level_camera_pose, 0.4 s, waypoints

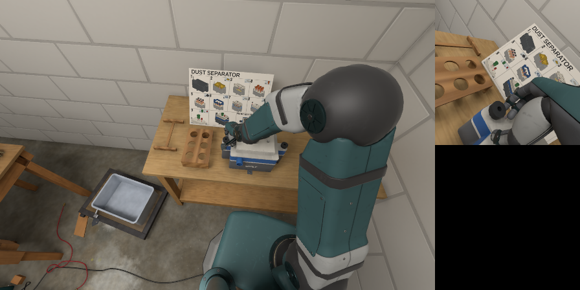R 58 671 441, 0 100 0, -27 -1 96, 33, tips 15 24 124, 22 75 126, 4 69 125. Base. Head 21 58. Camera 826, 0 85 53, 100 0 0
R514668360500600500473499596033t500500500i500500500m500500500 B500500500 E500500

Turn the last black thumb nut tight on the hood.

R514668363500600501474499596032i500495499m500502501 E499500
